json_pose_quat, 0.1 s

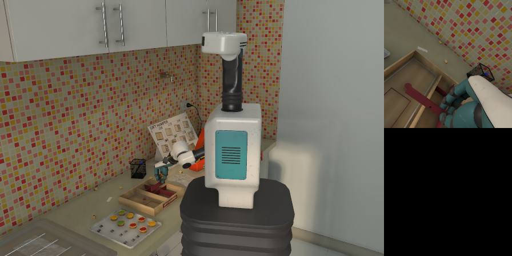R 373 -496 103, 6 -2 -100, 93 -37 6, 0, tips 15 40 124, 24 54 125, 6 54 125, -10 42 56, -22 42 51. Base. Camera -67 1010 860, 17 -94 -29, -98 -17 -2
{"arm": {"position": [0.373, -0.496, 0.103], "rotation": [0.026, 0.827, 0.562, 0.019], "gripper": 0.000, "thumb": [0.015, 0.040, 0.124], "index": [0.024, 0.054, 0.125], "middle": [0.006, 0.054, 0.125], "ring": [-0.010, 0.042, 0.056], "little": [-0.022, 0.042, 0.051]}, "base": [0.000, 0.000, 0.000]}

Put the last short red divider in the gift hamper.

{"arm": {"position": [0.374, -0.496, 0.103], "rotation": [0.025, 0.826, 0.562, 0.017], "thumb": [0.016, 0.050, 0.121], "index": [0.022, 0.049, 0.123], "middle": [0.006, 0.048, 0.122]}, "base": [0.000, -0.002, -0.004]}
